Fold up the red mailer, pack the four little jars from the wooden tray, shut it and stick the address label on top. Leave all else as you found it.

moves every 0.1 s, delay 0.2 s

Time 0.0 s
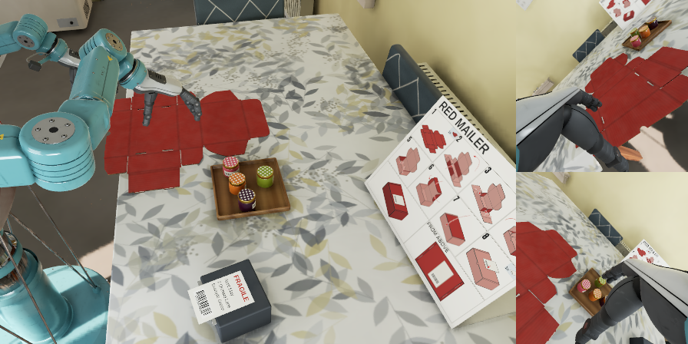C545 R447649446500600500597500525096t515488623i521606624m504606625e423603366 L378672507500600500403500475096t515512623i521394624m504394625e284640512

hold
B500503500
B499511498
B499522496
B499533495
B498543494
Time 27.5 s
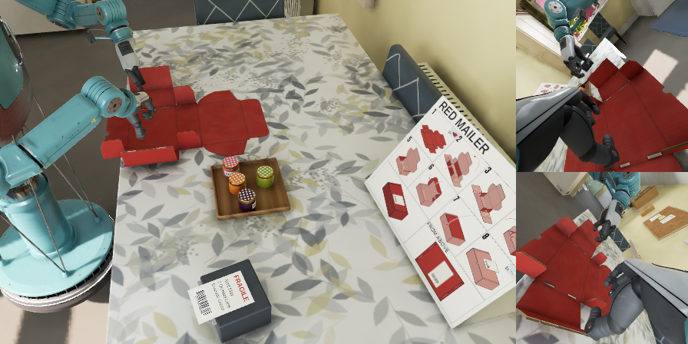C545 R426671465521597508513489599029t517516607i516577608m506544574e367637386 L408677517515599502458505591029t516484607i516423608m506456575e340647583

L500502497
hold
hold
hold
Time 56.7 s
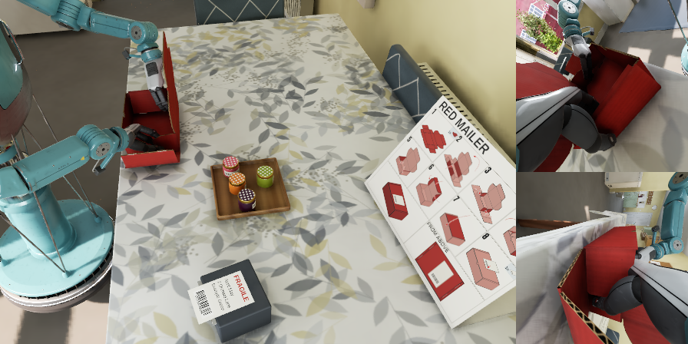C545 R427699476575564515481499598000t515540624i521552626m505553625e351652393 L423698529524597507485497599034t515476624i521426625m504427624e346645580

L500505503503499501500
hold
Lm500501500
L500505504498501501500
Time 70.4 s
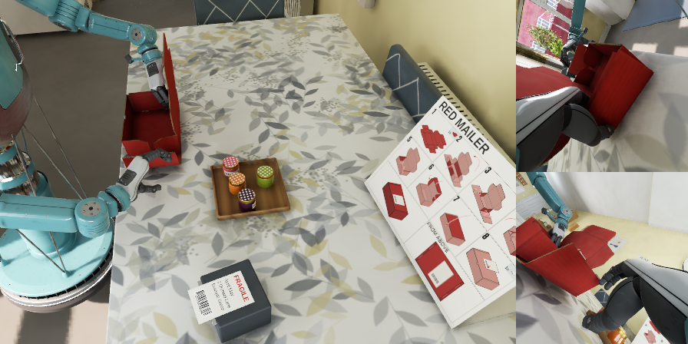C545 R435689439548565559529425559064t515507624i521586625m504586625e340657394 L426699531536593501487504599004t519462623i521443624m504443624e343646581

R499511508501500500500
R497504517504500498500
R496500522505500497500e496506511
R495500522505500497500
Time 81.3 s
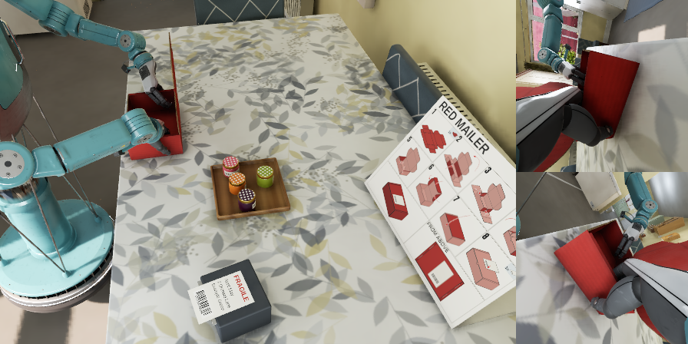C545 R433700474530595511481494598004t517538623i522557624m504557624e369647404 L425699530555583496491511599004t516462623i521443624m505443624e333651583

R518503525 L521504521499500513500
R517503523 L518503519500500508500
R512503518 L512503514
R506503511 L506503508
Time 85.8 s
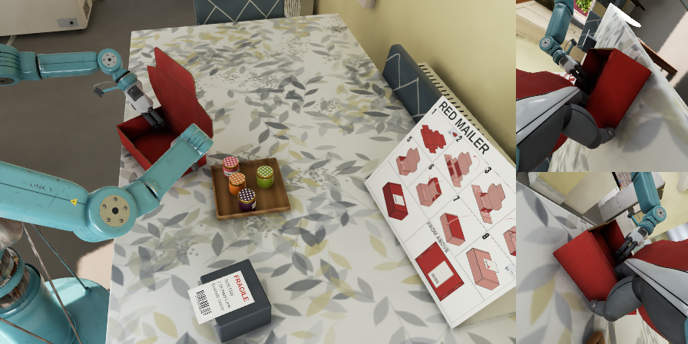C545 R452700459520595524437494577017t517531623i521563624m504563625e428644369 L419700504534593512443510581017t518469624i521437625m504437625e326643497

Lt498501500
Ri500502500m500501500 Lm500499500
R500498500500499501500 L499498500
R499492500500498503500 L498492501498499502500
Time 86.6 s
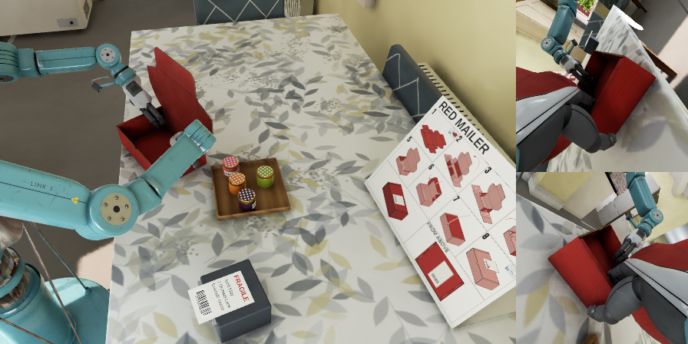C545 R451696459514596525435490576030t515524624i521569626m504569625e429643369 L418695504532594511441510580030t515476624i521431625m504431625e325643499

R493463493 L490463494
R495471492 L490471496
R496480491499503501500t500497500i500504500m501504500 L486479500499497500500
R497484489497511503500t500491500i500509500m501510500 L476482507497490501500
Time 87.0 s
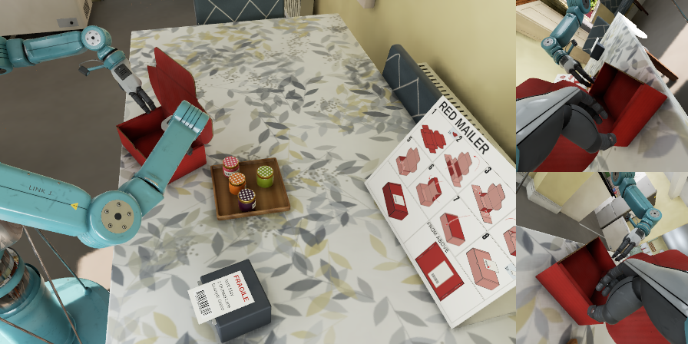C545 R448680456515596525435490576030t515524624i521569626m504569625e432641364 L414680501531594511441510580030t515476624i521431625m504431625e319640504

R497486487495519505500t500486500i500514500m500514500 L465482513495482502500
R497490488493526507500 L458483518494476502500
R498494489492530508500 L456486521493472502500
R499496490492532508500 L455487522493470502500
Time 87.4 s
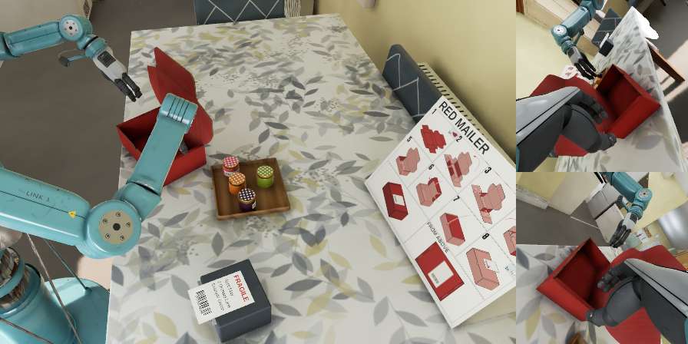C545 R447673451514598517452492587051t515514625i521580626m504580625e433641358 L402672505528595513427512567030t515476624i521431625m504431625e307638507

R500496489491532508500m500501500 L458488521494472502500
R499496489491532508500 L467491516495478502500
R499496490492530508500 L478494511496485502500
R500497493494524506500 L490497506498493501500
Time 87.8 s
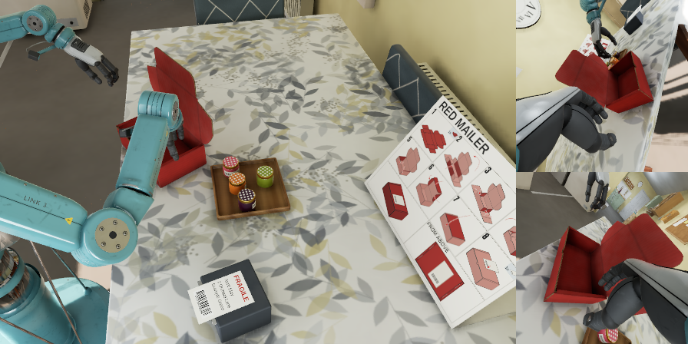C545 R446671446507600500497500600059t515510624i521584626m504584625e432642355 L384666514520597514406515531030t515476624i521431625m504431625e284633509

R500498495496516504500 L497499502
R500499498498508502500
R500500499
hold
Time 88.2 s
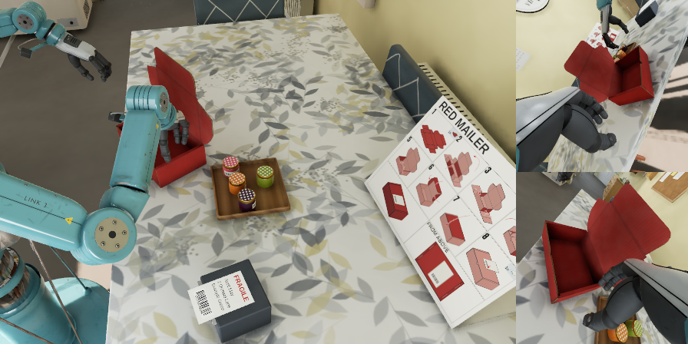C545 R446670443497600492527509596059t515509624i521584626m504584625e431643356 L379665516517598513403514522030t515476624i521431625m504431625e278630509

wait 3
L499500500
hold
L499500501
hold
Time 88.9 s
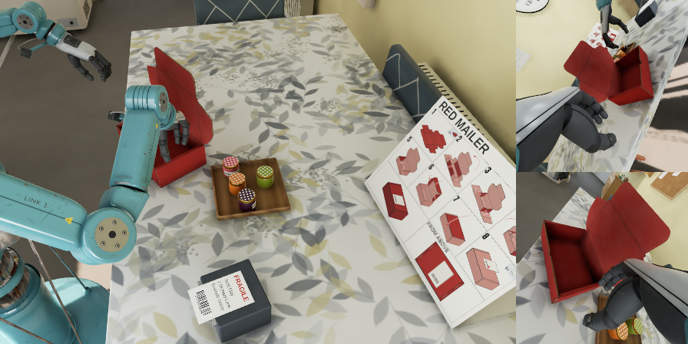C545 R446670442497600491528509596059t515509624i521584626m504584625e431643356 L379665516517598513403514522030t515476624i521431625m504431625e278630509

hold
R503501497500504500500
R506502494500509500500
R511503489501516499500
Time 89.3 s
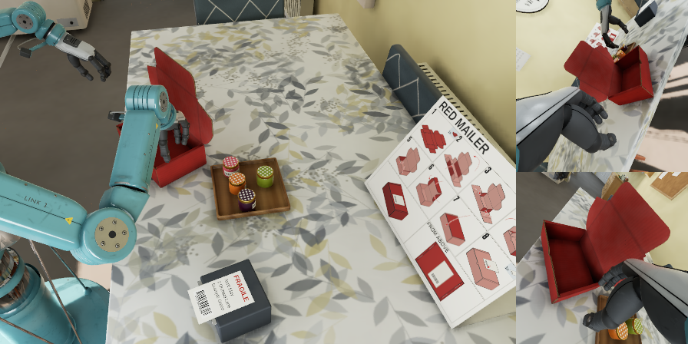C545 R446670442497600491528509596059t515509624i521584626m504584625e431643356 L379665516517598513403514522030t515476624i521431625m504431625e278629509

R515504485501523499500
R518505482501528499500
R521506482501530499500
R524508491501527498500
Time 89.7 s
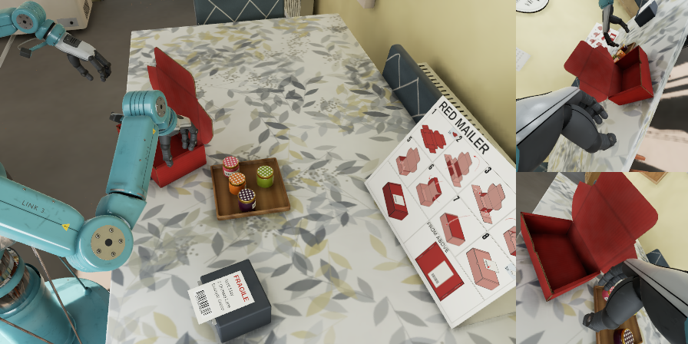C545 R450671438496600493548508587059t515509624i521584626m504584625e429645353 L379665516517598513403514522030t515476624i521431625m504431625e278629509

R527510503501522498500
R532511519501516499500
R535512531500511500500
R535513537500508500500
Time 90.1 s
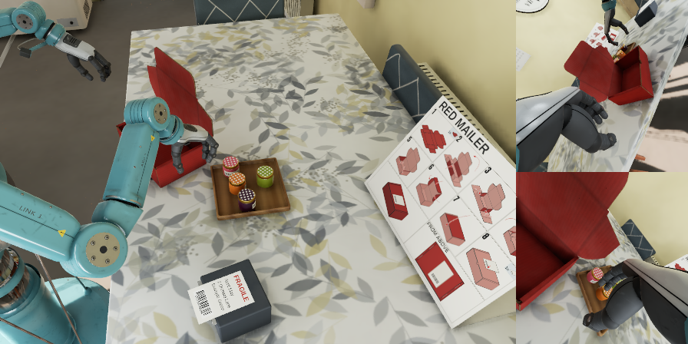C545 R460675435496600496578506562059t515509624i521584626m504584625e427647353 L379665516517598513403514522030t515476624i521431625m504431625e278629509

R532512536500506499500
R524509527500504499500
R515505517500503499500
R507503509
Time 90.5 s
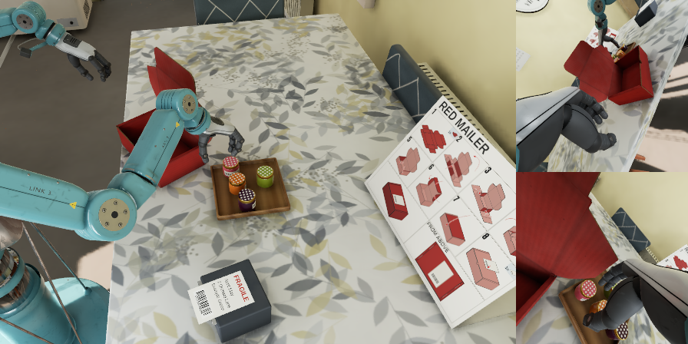C545 R475680448495600497586506550059t515509624i521584626m504584625e428643371 L379665516517598513403514522030t515476624i521431625m504431625e278629509

hold
hold
hold
R501508500501496499500
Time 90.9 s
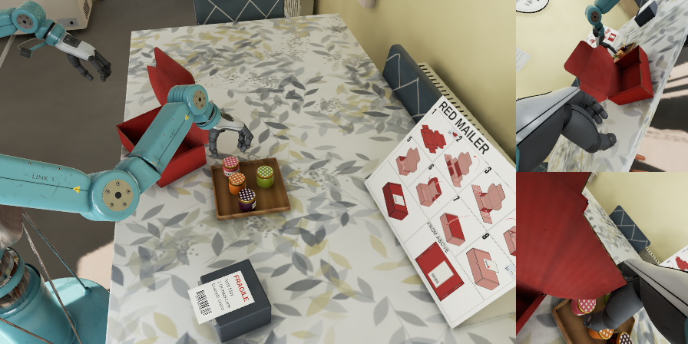C545 R479682453495600497588506548059t515509624i521584626m504584625e428640377 L379665516517598513403514522030t515476624i521431625m504431625e278629509

R502518501501492499500
R503526501500492500500
R502528501500495500500
R500525501500497500500
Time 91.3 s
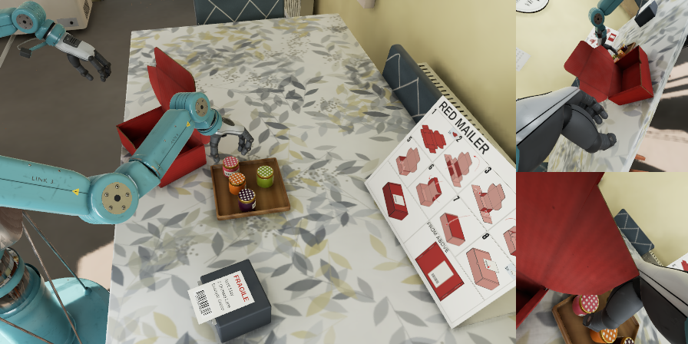C545 R479687453496600497584505554059t515509624i521584626m504584625e428641376 L379665516517598513403514522030t515476624i521431625m504431625e278629509

R500519500
R500511500
hold
hold
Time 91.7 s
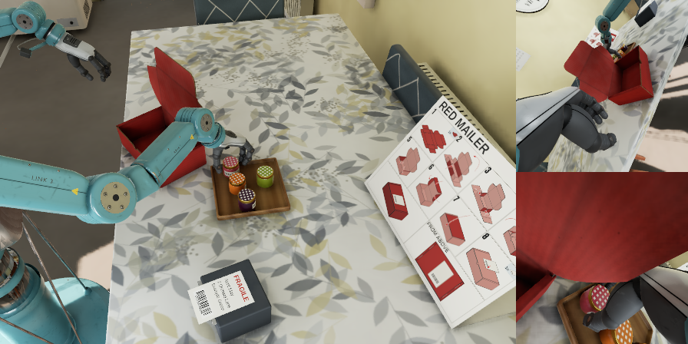C545 R480696453496600497582505557059t515509624i521584626m504584625e426642377 L379665516517598513403514522030t515476624i521431625m504431625e278629509

Rt500503500i500497500m500497500
Rt500509500i500492500m500492500
Rt500512500i500488500m500488500
Rt500511500i500489500m500489500
Rt500504500i500497500m500499500
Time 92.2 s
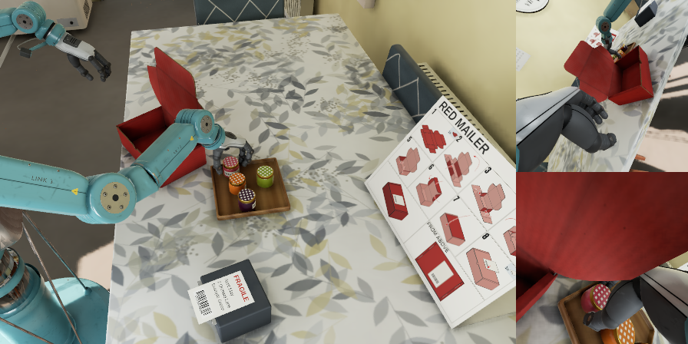C545 R480697454496600497582505557054t515512624i521581626m504581625e426643377 L379665516517598513403514522030t515476624i521431625m504431625e278629509

Rt501510498i500495498m500500499
Rt501518496i499490497m500498498
Ri499488497
Rt501518496i499485497m501493499
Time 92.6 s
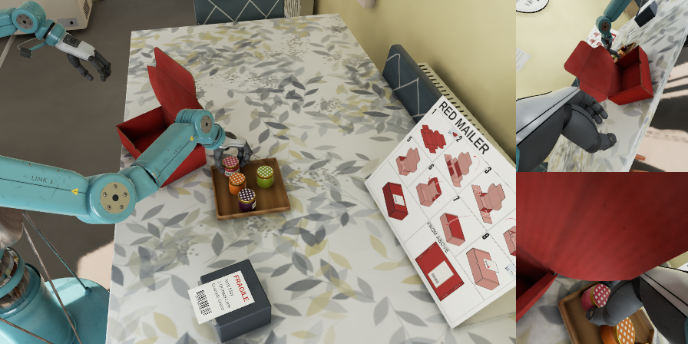C545 R480697454496600497582505557040t515520624i521575625m504574625e426643377 L379665516517598513403514522030t515476624i521431625m504431625e278629509

hold
hold
Rt502518496
hold
R500499500
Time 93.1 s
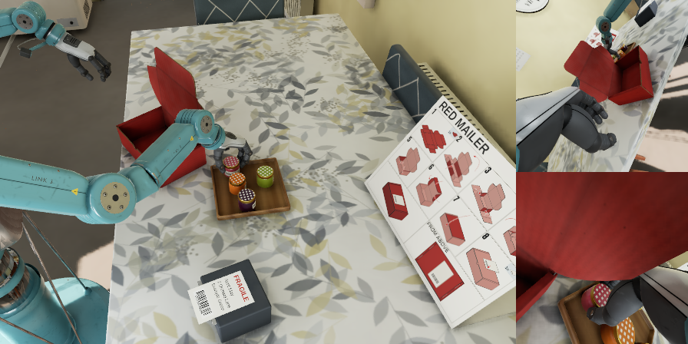C545 R480697454496600497582505557038t515521624i521574625m504573625e426643377 L379665516517598513403514522030t515476624i521431625m504431625e278629509

R500493500
R500485500
R500472499
R498463497
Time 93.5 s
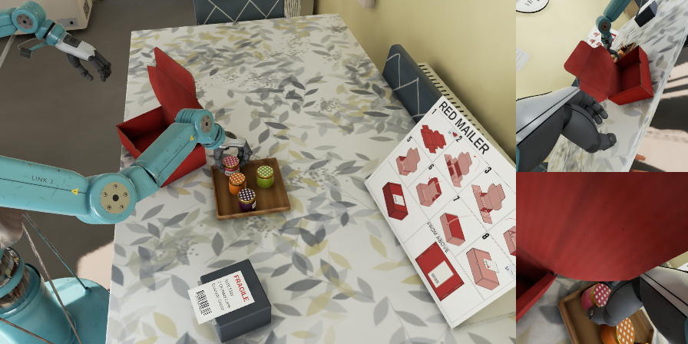C545 R480696454496600497582505557038t515521624i521574625m504573625e426643377 L379665516517598513403514522030t515476624i521431625m504431625e278629509

R491462490e509498484
R482468481500499500500e506503475
R471478468500498500500
R462486461500497501500
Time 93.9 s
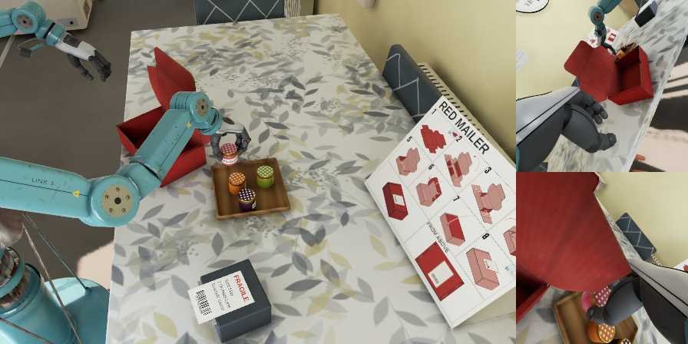C545 R478682452496600497582504557038t515521624i521574625m504573625e429641373 L379665516517598513403514522030t515476624i521431625m504431625e278629509

R458492465500497501500
R457495479499497501500
R458498504
R460500526
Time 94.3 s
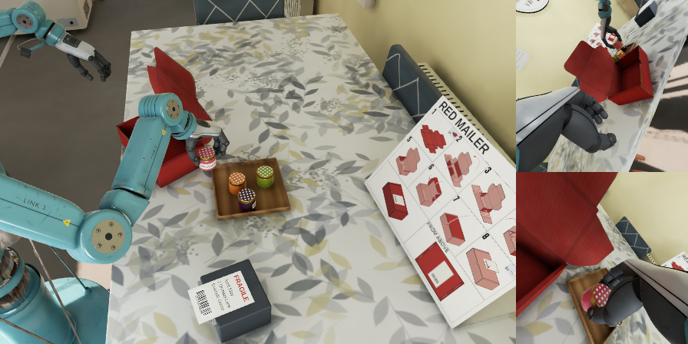C545 R464675438497600498580504560038t515521624i521574625m504573625e427647357 L379665516517598513403514522030t515476624i521431625m504431625e278629509

R461501542
R462501549500499500500
R463501551e486498546
R463501550
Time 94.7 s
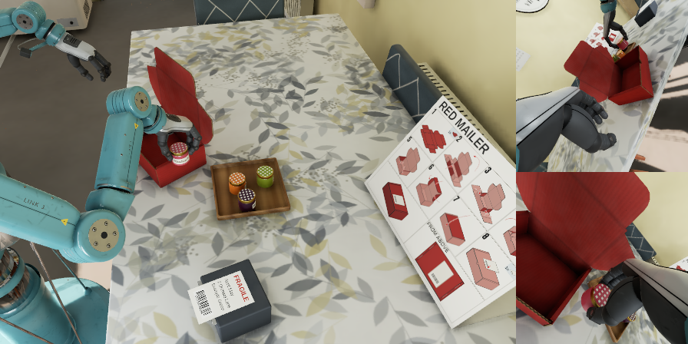C545 R446674446496600497579505561038t515521624i521574625m504573625e422650364 L379665516517598513403514522030t515476624i521431625m504431625e278629509

R463501550
R462501550e479489544
R464501548e487482541
R467501543501499500500e495476537
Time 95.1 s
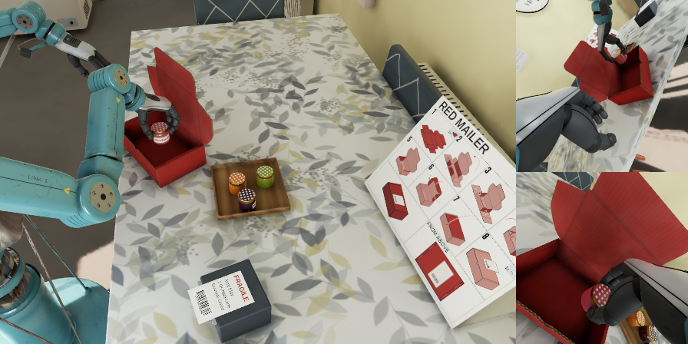C545 R431675467496600496578505562038t515521624i521574625m504573625e414649384 L379665516517598513403514522030t515476624i521431625m504431625e278629509

R476501532e499477527
R485500521e500483518
R493500510e500491509
hold
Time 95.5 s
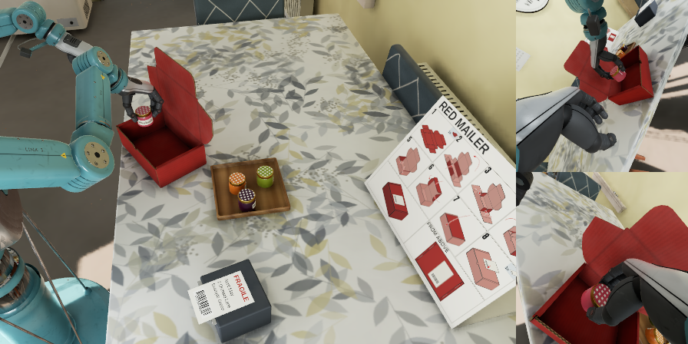C545 R417676485497600497578505563038t515521624i521574625m504573625e411640400 L379665516517598513403514522030t515476624i521431625m504431625e278629509

hold
hold
R500508500e503499500
R500518501e505498500
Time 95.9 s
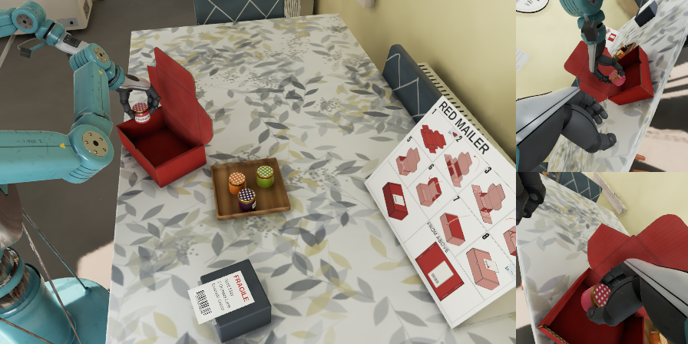C545 R415676488496600497578505563038t515521624i521574625m504573625e411637402 L379665516517598513403514522030t515476624i521431625m504431625e278629509

R501529500e505498500
R500536500500500501500e503497500
R500536500e502496502
R500531500e501496503
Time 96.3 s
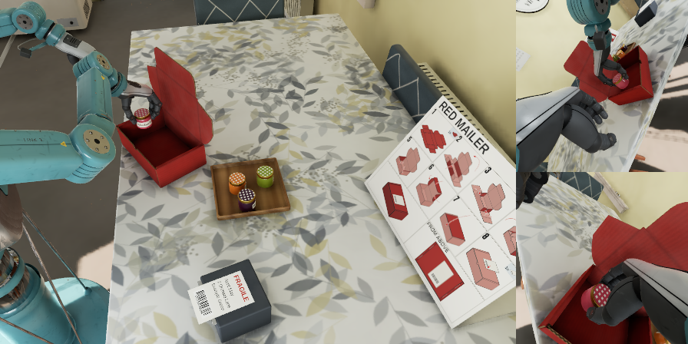C545 R415683488496600497578505563038t515521624i521574625m504573625e412637402 L379665516517598513403514522030t515476624i521431625m504431625e278629509

R500522500e501497503
R500513500500500500500t502514497i500489498m500496499e501498503
Rt501505500i500496500m500499500e500499502
Rt500499500i500501500m500501500
